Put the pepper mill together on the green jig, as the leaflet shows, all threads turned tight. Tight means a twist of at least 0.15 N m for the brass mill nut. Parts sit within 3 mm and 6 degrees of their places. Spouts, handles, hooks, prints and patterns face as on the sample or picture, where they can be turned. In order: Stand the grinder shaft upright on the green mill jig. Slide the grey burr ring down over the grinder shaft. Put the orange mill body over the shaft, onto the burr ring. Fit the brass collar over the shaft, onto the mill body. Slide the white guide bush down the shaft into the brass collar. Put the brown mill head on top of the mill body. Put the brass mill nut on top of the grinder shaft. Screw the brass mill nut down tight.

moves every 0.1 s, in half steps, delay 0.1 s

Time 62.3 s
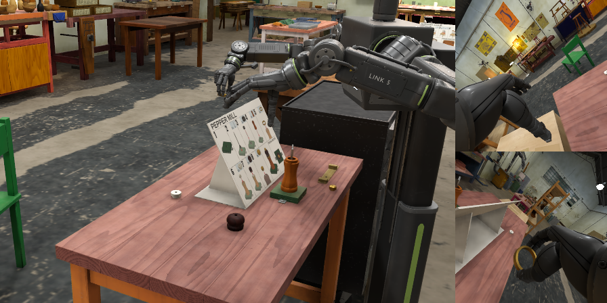C520 R500611715486594470458467415044t512507604i520564606m505564605r492536547l482535543e586573739 L512573514467594510590534474080t513510603i518411604m503410605r489410602l476412586e617560487

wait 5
L504498500
hold
hold
hold
hold
B499502495
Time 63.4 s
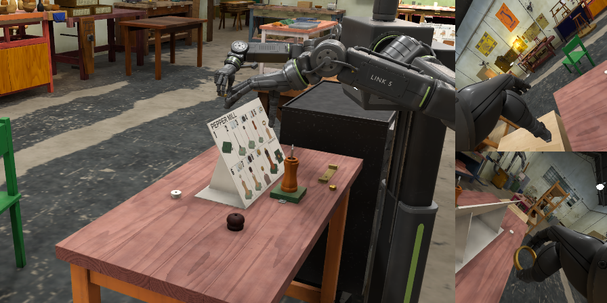C520 R500611715486594470458467415044t512507604i520564606m505564605r492536547l482535543e586573739 L513573513467594509590534474080t513510603i518411604m503410605r489410602l476412586e618560487

B497504487
L504498500 B495507477
B493510468
B490514459
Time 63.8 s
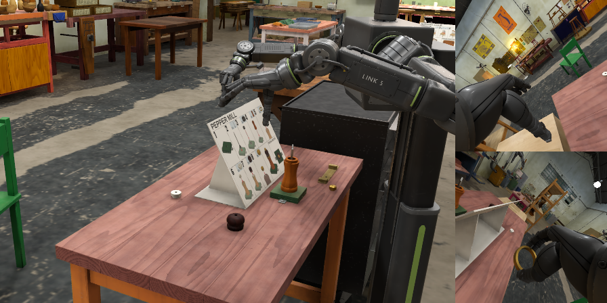C520 R508611720484594471453467418044t512507604i520564606m505564605r492536547l482535543e596573739 L508573518468594511589534469080t513510603i518411604m503410605r489410602l476412586e612560485

B488516451
B487518444
B487521437
B485523431
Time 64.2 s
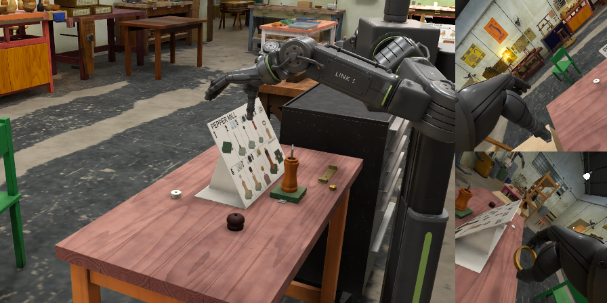C520 R533611730479594474440467427044t512507604i520564606m505564605r492536547l482535543e622573733 L500573530470594517582534454080t513510603i518411604m503410605r489410602l476412586e596560480

B484524427
B484525423
B483527420
B482527419
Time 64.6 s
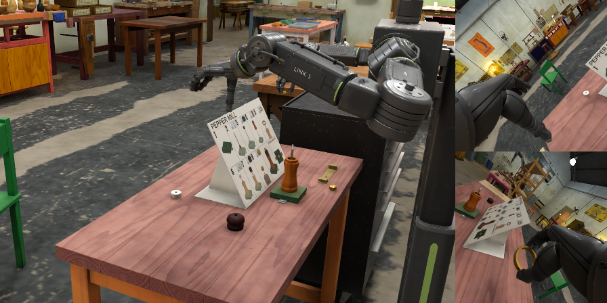C520 R564611736474594479427467440044t512507604i520564606m505564605r492536547l482535543e648573724 L491573547474594522571534439080t513510603i518411604m503410605r489410602l476412586e579560479

B483527419
B483527419
B483526421
B484525424
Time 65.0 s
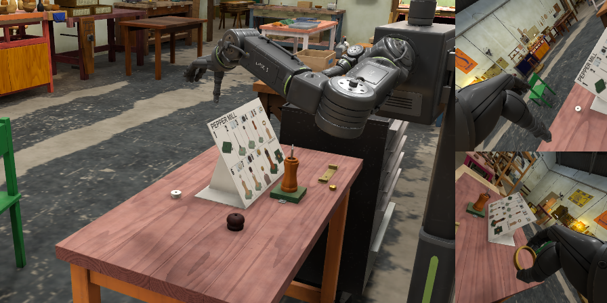C520 R607611734470594486413467463044t512507604i520564606m505564605r492536547l482535543e688573696 L486573571481594529552534422080t513510603i518411604m503410605r489410602l476412586e549560483

B485524428
B485522433
B486519440
B488517447
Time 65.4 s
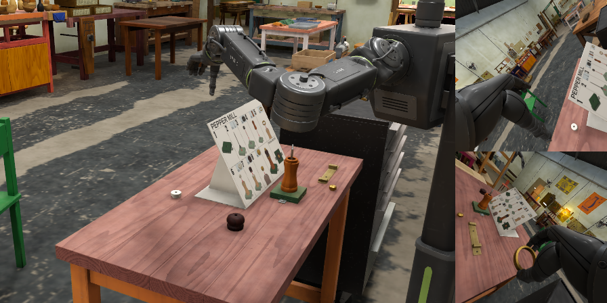C520 R635611726468594492408467479044t512507604i520564606m505564605r492536547l482535543e706573677 L486573588487594532537534414080t513510603i518411604m503410605r489410602l476412586e534560489

B490515454
B492512462
B494509472
B496506481
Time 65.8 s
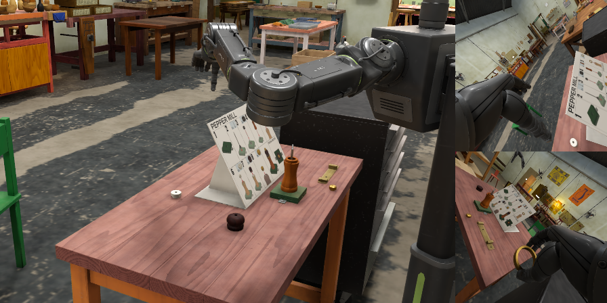C520 R653611717467594497406467491044t512507604i520564606m505564605r492536547l482535543e718573658 L488573600491594533525534410080t513510603i518411604m503410605r489410602l476412586e521560497

B498503490
hold
hold
hold
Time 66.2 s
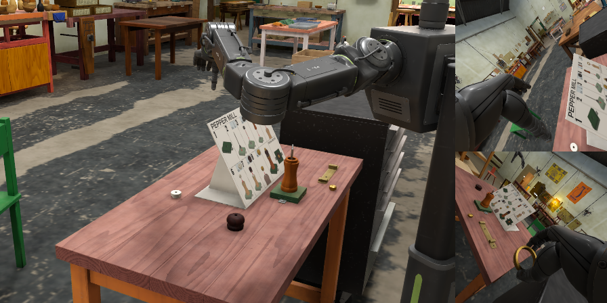C520 R657611715467594497406467494044t512507604i520564606m505564605r492536547l482535543e721573653 L489573603492594533523534409080t513510603i518411604m503410605r489410602l476412586e518560499

hold
hold
R487498493
R471500491502496498500
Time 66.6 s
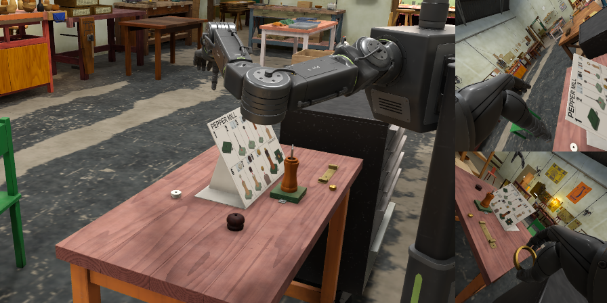C520 R657611715467594497406467494044t512507604i520564606m505564605r492536547l482535543e721573653 L489573603492594533523534409080t513510603i518411604m503410605r489410602l476412586e519560499

R440502486502494496500
R411502481501490494500
R385502476503488494500
R366502472503486494500
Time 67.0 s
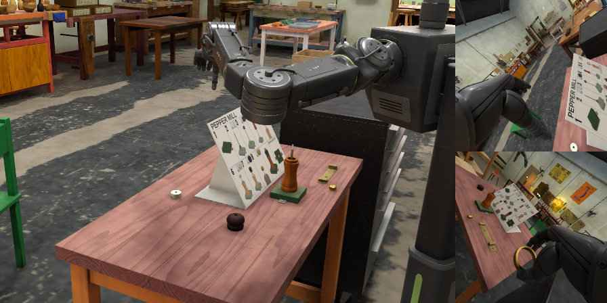C520 R647612714469595497405469490044t512507604i520564606m505564605r492536547l482535543e718576655 L489573603491594533523534409080t513510603i518411604m503410605r489410602l476412586e519560499

R359502465505484491500
R357502457505484491500
R361502445505484491500
R366502434505484491500
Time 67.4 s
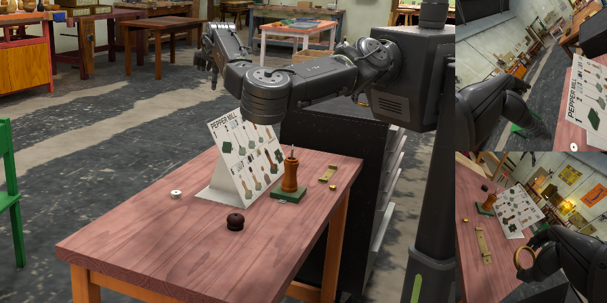C520 R625613708475597496405474481044t512507604i520564606m505564605r492536547l482535543e707583661 L489573603492594533523534409080t513510603i518411604m503410605r489410602l476412586e519560499

R373502421503484492500
R378502413503484492500
R383504406503484492500e428522520
R387504404505484493500
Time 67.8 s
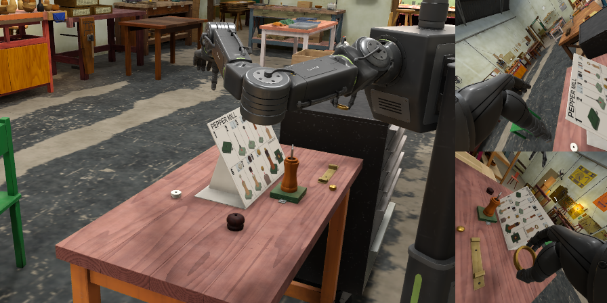C520 R604614696480598496406480472044t512507604i520564606m505564605r492536547l482535543e695588665 L489573603492594533523534409080t513510603i518411604m503410605r489410602l476412586e519560499

R389504401503484494500
R391504399503484494500
R396504393503484492500e413506515
R403504388503484492500e415500513
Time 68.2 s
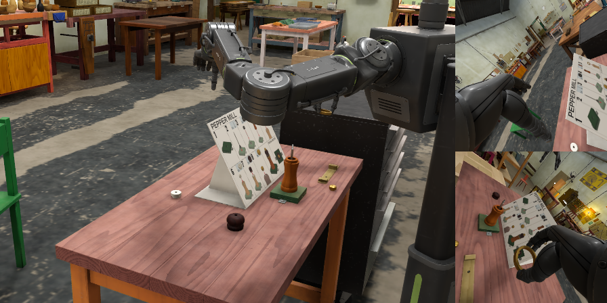C520 R586615681485599496408485464044t512507604i520564606m505564605r492536547l482535543e682591668 L488573603492594533523534409080t513510603i518411604m503410605r489410602l476412586e519560499

R415504380503484492500
R424504373503484492500
R435504366503484492500e422500502
R443504363503484492500e422496500
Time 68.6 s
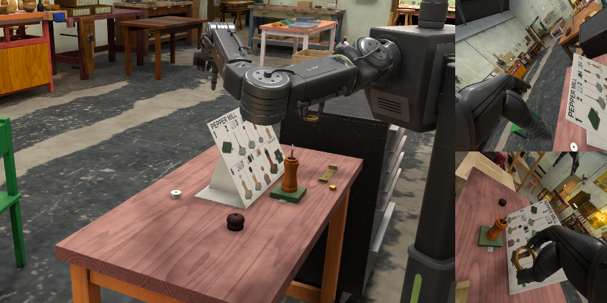C520 R572616662491600497411491455044t512507604i520564606m505564605r492536547l482535543e669592669 L488573603492594533523534409080t513510603i518411604m503410605r489410602l476412586e519560499

R449508361503484492500e419496497
R449512363503484492500e413490495
R446522375503486492500e410494486
R444528393503486494500e411500477
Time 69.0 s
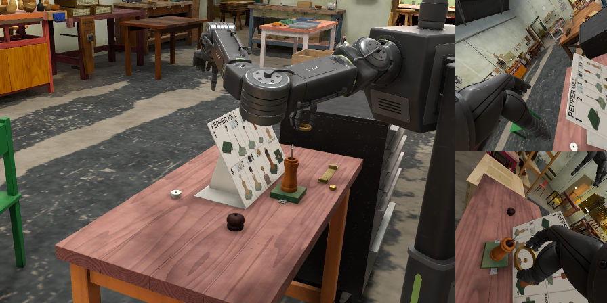C520 R563618640497600499415497447044t512507604i520564606m505564605r492536547l482535543e655592669 L488573603492594533523534409080t513510603i518411604m503410605r489410602l476412586e519560499

R453530423502488496500
R466528447502492496500
R481528472
R493532487
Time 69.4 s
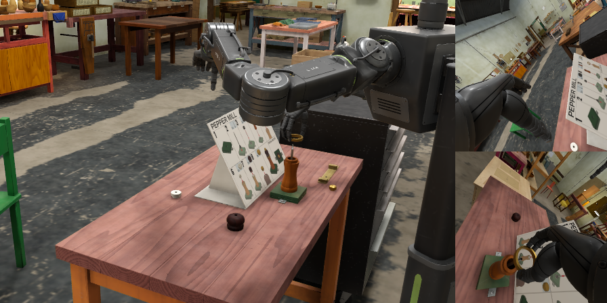C520 R555623628500600500418500442044t512507604i520564606m505564605r492536547l482535543e643592666 L488573603492594533523534409080t513510603i518411604m503410605r489410602l476412586e519560499

R500546496
R502560500
R504560500
R504548500
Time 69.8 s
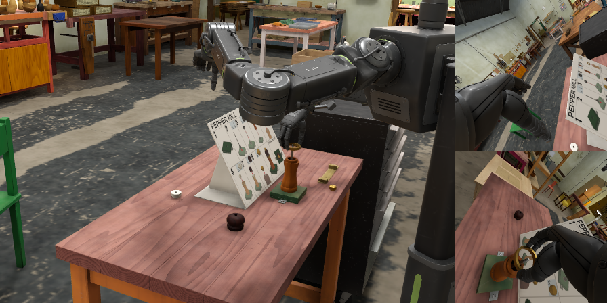C520 R554631627501600500418501442044t512507604i520564606m505564605r492536547l482535543e642594663 L488573603492594533523534409080t513510603i518411604m503410605r489410602l476412586e519560499

R504530500
hold
hold
hold
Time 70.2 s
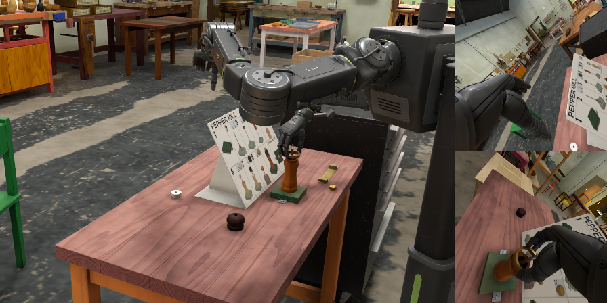C520 R554636627500600500418500442044t512507604i520564606m505564605r492536547l482535543e643597662 L488573603492594533523534409080t513510603i518411604m503410605r489410602l476412586e519560499

hold
hold
hold
R504498502
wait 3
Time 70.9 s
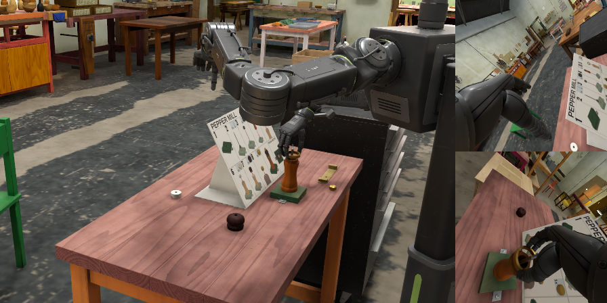C520 R554636627500600500418500442044t512507604i520564606m505564605r492536547l482535543e643597662 L488573603492594533523534409080t513510603i518411604m503410605r489410602l476412586e519560499

R504498500
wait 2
R504502500
R502506502
R502510502
R502510502500500502500
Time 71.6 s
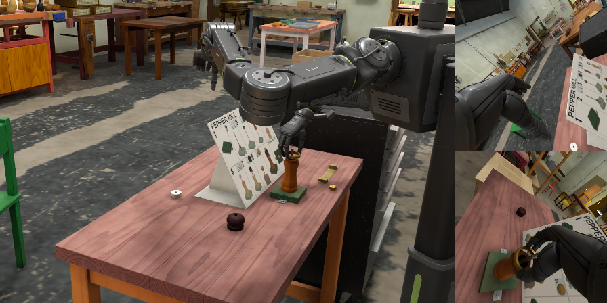C520 R554637627500600500418500442044t512507604i520564606m505564605r492536547l482535543e644597662 L488573603492594533523534409080t513510603i518411604m503410605r489410602l476412586e519560499

R502512502
R502512500
R502512500
R504512500
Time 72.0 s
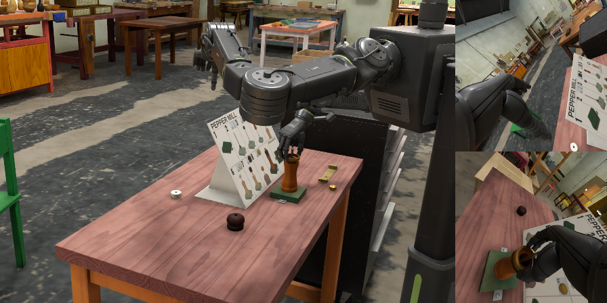C520 R554639627500600500418500442044t512507604i520564606m505564605r492536547l482535543e644598661 L488573603492594533523534409080t513510603i518411604m503410605r489410602l476412586e519560499

R504512500
R504512500
R504510500
R502506500
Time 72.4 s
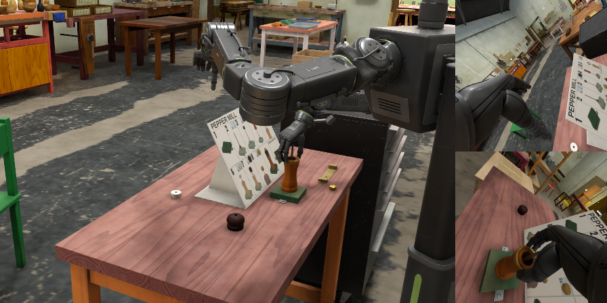C520 R554641627500600500418500442044t512507604i520564606m505564605r492536547l482535543e644599661 L488573603492594533523534409080t513510603i518411604m503410605r489410602l476412586e519560499

hold
R502498500
hold
hold
hold
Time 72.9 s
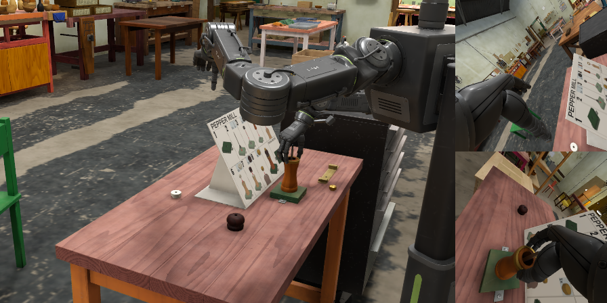C520 R554641627500600500418500442044t512507604i520564606m505564605r492536547l482535543e644599661 L488573603492594533523534409080t513510603i518411604m503410605r489410602l476412586e519560499

hold
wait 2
Li501500500r500506501l500501500
Lm501500500r500528499l501515506
Li502500500r501552479l504541500
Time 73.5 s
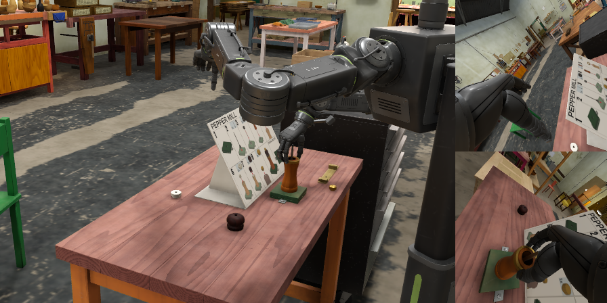C520 R554641627500600500418500442044t512507604i520564606m505564605r492536547l482535543e644599661 L488573603492594533523534409080t513510603i518411604m503410605r489411602l476413586e519560499

Lm502500500r502548457l506553479
Lr500527459l504538462
Lr500505475l501515465
Lr501500491l500500483
